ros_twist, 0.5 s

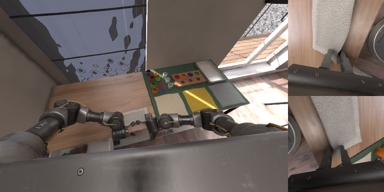R 397 -62 749, 47 7 -88, 87 11 48, 24. L 367 129 750, 46 6 -89, -88 -11 -47, 24. Base. Head -6 57. Camera 120 -7 1533, 54 -5 -84, -10 -99 0

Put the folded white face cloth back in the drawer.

right_twist: {linear: {x: -0.019, y: 0.001, z: 0.071}, angular: {x: -0.04, y: 0.29, z: 0.01}}
right_gripper: {position: 0.027}
left_twist: {linear: {x: -0.021, y: -0.003, z: 0.070}, angular: {x: -0.04, y: 0.27, z: 0.01}}
left_gripper: {position: 0.027}
cmd_vel: {linear: {x: 0.000, y: 0.000}, angular: {z: 0.000}}
head: {pan: 0.00, tilt: 0.00}
